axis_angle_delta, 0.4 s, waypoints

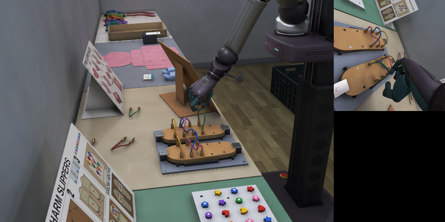R 503 192 106, 15 -23 -96, 85 53 0, 12, tips 17 28 107, 18 67 108, 6 43 74, -10 40 66, -21 39 60. Base. Camera 758 1440 689, -9 -90 -42, -99 12 -4

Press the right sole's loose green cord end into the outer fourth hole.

position: -0.1 0.2 -0.2; rotation: 0.07 0.25 -0.96 2.0; gripper: 1.3; thumb: 0.0 0.0 0.0; index: -0.1 0.0 0.0; middle: 0.0 0.0 0.0; ring: 0.0 0.0 0.0; little: 0.0 0.0 0.0
base: 0.0 0.0 0.0
